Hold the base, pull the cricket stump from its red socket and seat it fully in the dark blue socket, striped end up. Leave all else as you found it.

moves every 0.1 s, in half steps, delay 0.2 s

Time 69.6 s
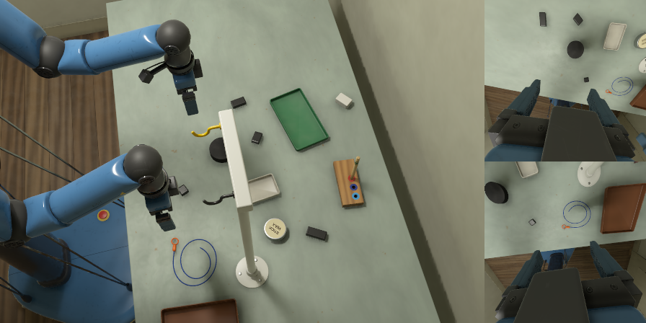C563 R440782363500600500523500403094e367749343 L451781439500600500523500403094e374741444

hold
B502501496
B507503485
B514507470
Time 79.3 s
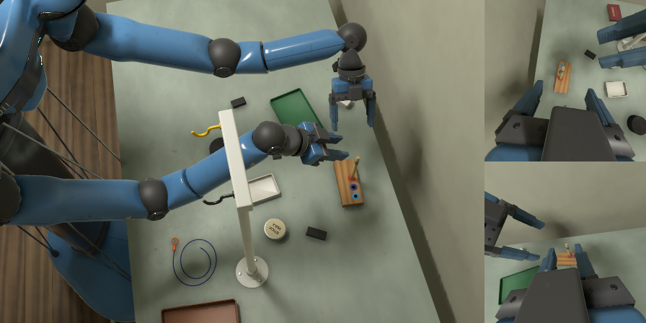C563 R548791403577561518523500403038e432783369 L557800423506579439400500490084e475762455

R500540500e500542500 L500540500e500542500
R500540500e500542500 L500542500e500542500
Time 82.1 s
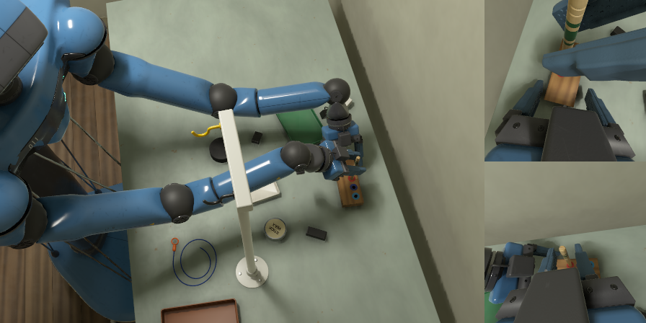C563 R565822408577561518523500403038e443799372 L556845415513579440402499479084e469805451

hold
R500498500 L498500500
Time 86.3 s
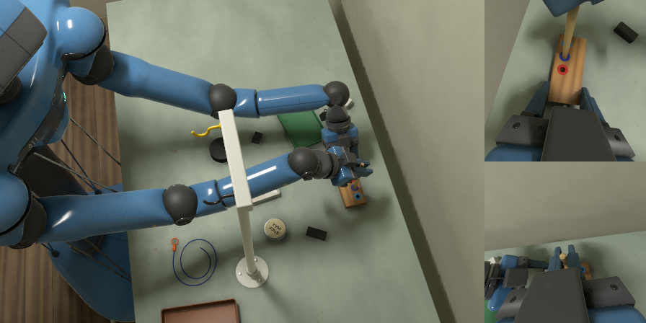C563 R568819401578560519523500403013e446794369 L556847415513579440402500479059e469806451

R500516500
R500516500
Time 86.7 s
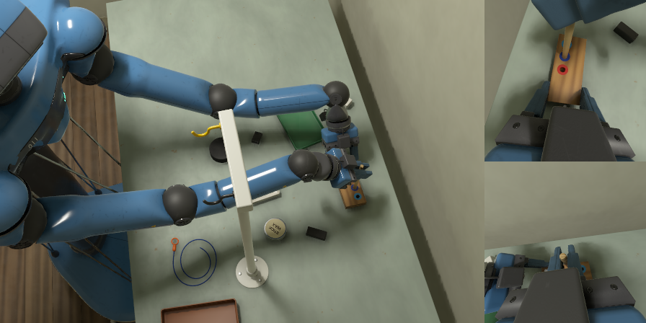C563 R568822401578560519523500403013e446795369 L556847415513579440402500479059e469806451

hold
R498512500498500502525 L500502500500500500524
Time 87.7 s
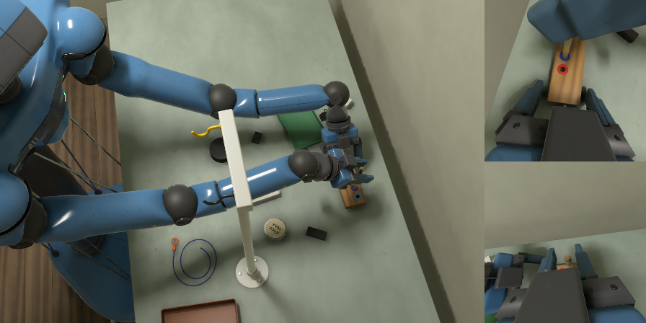C563 R568823402578560518523500403038e446795369 L556847415513579440402500479083e469806451

R460492491 L495464519
R438482485 L492446534
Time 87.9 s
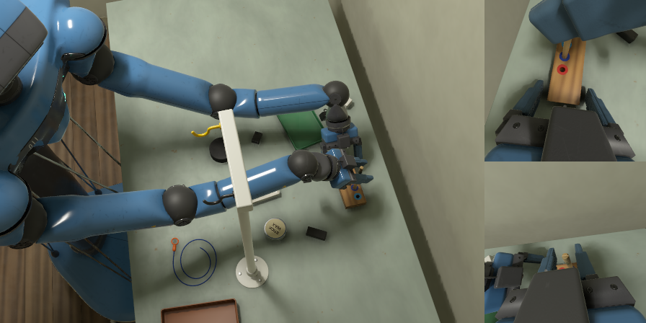C563 R568823401578560518523500403038e446796369 L556847415513579440402500479083e469806451

R423476481 L488436545
R417472480 L487434553
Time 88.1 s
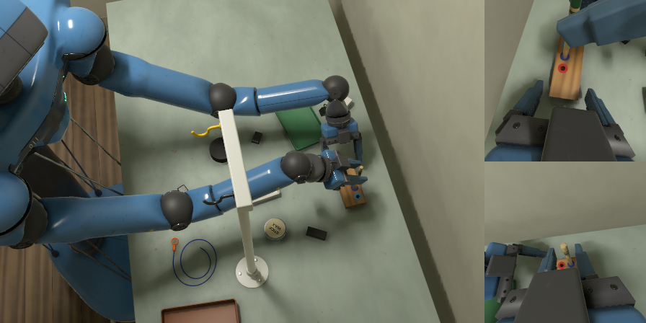C563 R562822400578560518523500403038e443802368 L556842418513579440402500479083e469806452

R421470482 L488440555
R441474486 L490456545
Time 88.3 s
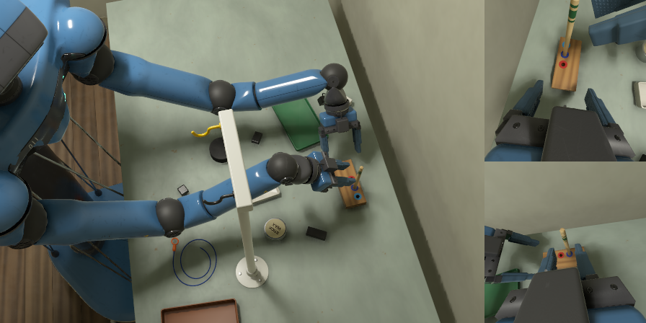C563 R553819398578560518523500403038e437811367 L554835423513579440402500479083e469806454

R462482491 L493474530
R483490495 L496488513
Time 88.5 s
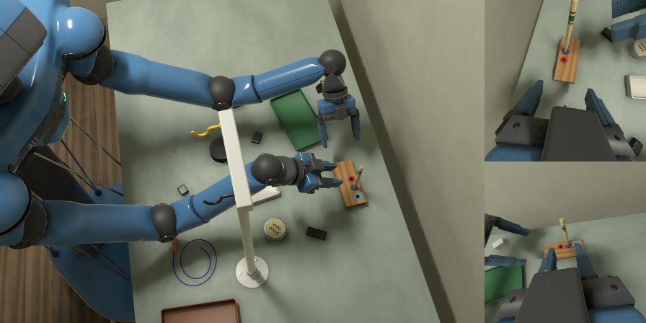C563 R545816396578560518523500403038e432817366 L553828429514579440402500478083e469806457

R496498499
L500500500
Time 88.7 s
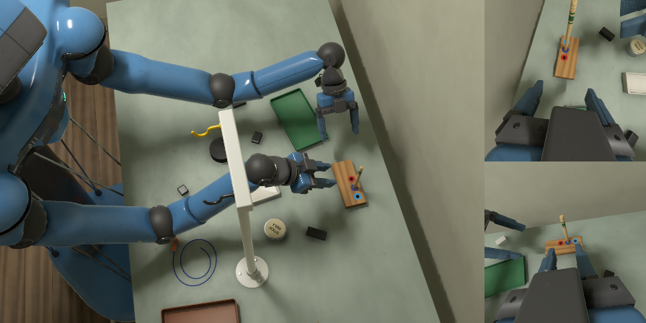C563 R542814395578560518523500403038e430819365 L553826432513579440402500479083e469805459

hold
hold
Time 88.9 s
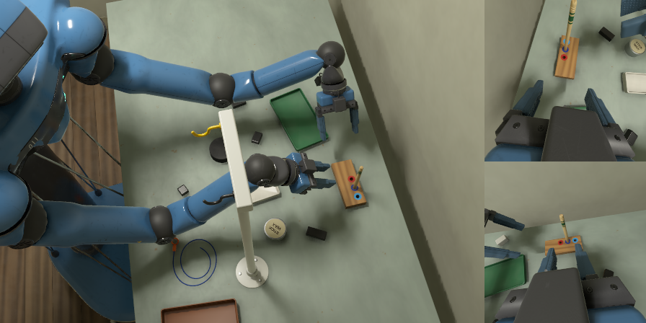C563 R542814395578560518523500403038e430820365 L553826432513579440402500479083e469805459

hold
hold
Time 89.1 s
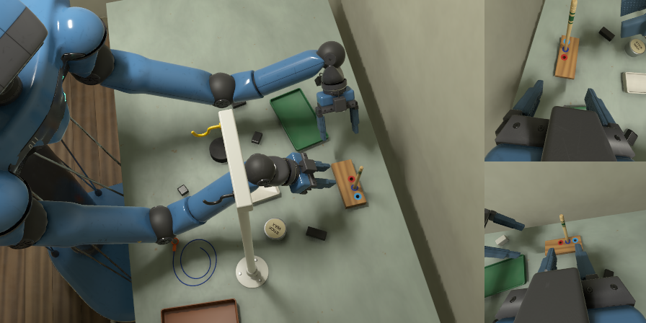C563 R542814395578560518523500403038e430820365 L553826432513579440402500479083e469805459

hold
hold
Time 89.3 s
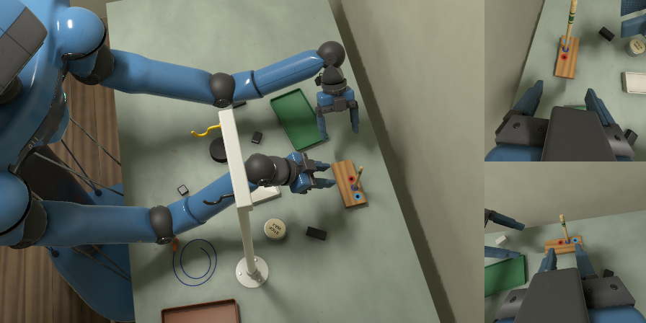C563 R542814395578560518523500403038e430819365 L553826432513579440402500479083e469805459

hold
hold
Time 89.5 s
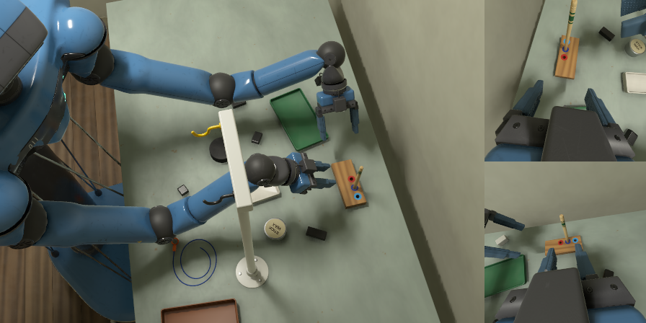C563 R542814395578560518523500403038e430819365 L553826432513579440402500479083e469805459

hold
hold
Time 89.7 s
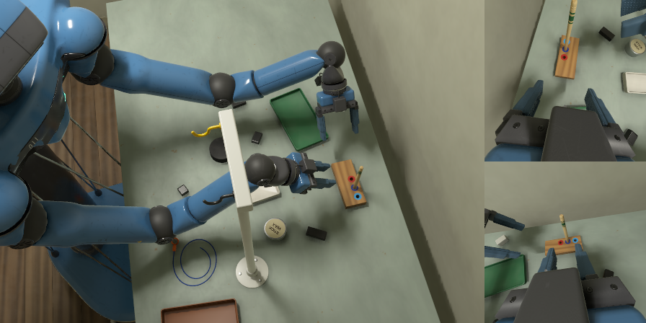C563 R542814395578560518523500403038e430819365 L553826432513579440402500479083e469805459

done
